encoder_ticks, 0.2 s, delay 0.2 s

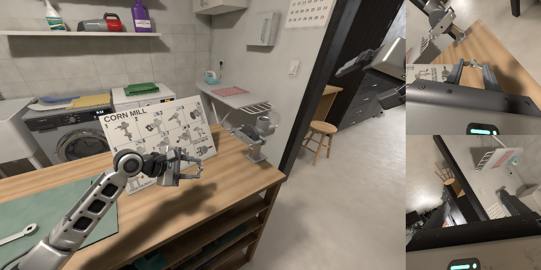R joints 68 38 -26 103 37 -91 51, 596 -269 1264, 88 0 -47, 18 93 33, 110. L joints 12 30 -10 117 60 -63 105, 485 134 992, 58 -66 -48, -72 -13 -68, 41. Torso joints 459. Base. Head 14 32. Camera 127 22 1354, 82 20 -53, 24 -97 0
2827,2478,1747,3220,2466,1015,2626,110,2190,2386,1935,3379,2734,1331,3247,41,459,0,0,2048,2207,2412

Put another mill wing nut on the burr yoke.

2826,2479,1748,3220,2467,1016,2625,110,2229,2152,1922,3182,2791,1532,3257,1,459,0,0,2048,2205,2412
